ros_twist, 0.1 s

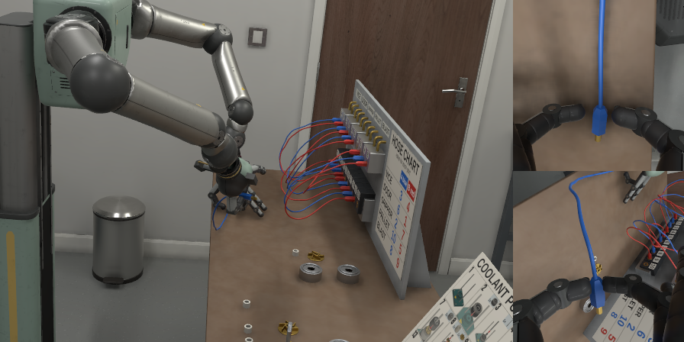R 470 -179 209, 28 66 -70, 25 66 71, 8, tips 0 -15 127, 23 87 141, 0 10 130, -23 78 145. L 443 209 1, 5 0 -100, -98 20 -4, 26, tips 0 22 129, 23 -101 130, 0 -21 131, -23 -103 129. Base. Camera 428 -1663 818, 4 94 -34, 100 -1 9

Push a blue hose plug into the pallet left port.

right_twist: {linear: {x: -0.004, y: -0.001, z: 0.002}, angular: {x: 0.00, y: 0.00, z: 0.00}}
right_gripper: {position: 0.000}
right_thumb: {thumb_x: 0.000, thumb_y: 0.000, thumb_z: 0.000}
right_index: {index_x: 0.000, index_y: 0.000, index_z: 0.000}
right_middle: {middle_x: 0.000, middle_y: 0.000, middle_z: 0.000}
right_ring: {ring_x: 0.000, ring_y: 0.000, ring_z: 0.000}
left_twist: {linear: {x: -0.001, y: -0.003, z: -0.003}, angular: {x: 0.00, y: 0.00, z: 0.00}}
left_gripper: {position: 0.016}
left_thumb: {thumb_x: 0.000, thumb_y: -0.013, thumb_z: 0.000}
left_index: {index_x: 0.000, index_y: 0.000, index_z: 0.000}
left_middle: {middle_x: 0.000, middle_y: 0.016, middle_z: 0.000}
left_ring: {ring_x: 0.000, ring_y: 0.000, ring_z: 0.000}
cmd_vel: {linear: {x: 0.000, y: 0.000}, angular: {z: 0.00}}
